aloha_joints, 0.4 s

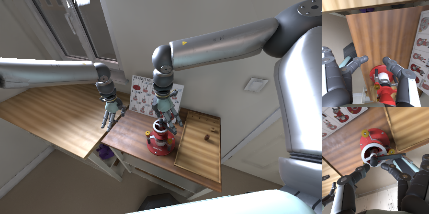R joints 121 19 -112 108 -69 24 -42, 482 -60 269, 0 1 -100, -77 -64 -1, 25, tips 0 -22 145, 23 102 129, 0 21 146, -23 100 132. L joints 113 27 -125 91 -65 20 -66, 583 188 185, 0 0 -100, 79 -62 0, 34, tips 0 27 145, 23 -101 131, 0 -25 147, -23 -101 130. Torso joints 830. Base. Camera 137 -10 699, 70 -9 -71, -13 -99 0
[1.970, 0.468, -2.184, 1.590, -1.134, 0.341, -1.147, 0.27, 0.000, 0.027, 0.145, 0.023, -0.101, 0.131, 0.000, -0.025, 0.147, -0.023, -0.101, 0.130, 2.116, 0.337, -1.961, 1.892, -1.209, 0.421, -0.735, 0.20, 0.000, -0.022, 0.145, 0.023, 0.102, 0.129, 0.000, 0.021, 0.146, -0.023, 0.100, 0.132, 0.830, 0.000, 0.000, 0.000]

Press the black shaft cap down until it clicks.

[1.970, 0.467, -2.184, 1.590, -1.135, 0.341, -1.148, 0.27, 0.000, 0.027, 0.145, 0.023, -0.103, 0.129, 0.000, -0.025, 0.146, -0.023, -0.103, 0.130, 2.112, 0.325, -1.981, 1.892, -1.187, 0.404, -0.726, 0.23, 0.000, -0.024, 0.145, 0.023, 0.102, 0.129, 0.000, 0.023, 0.146, -0.023, 0.103, 0.129, 0.829, 0.000, 0.000, 0.000]
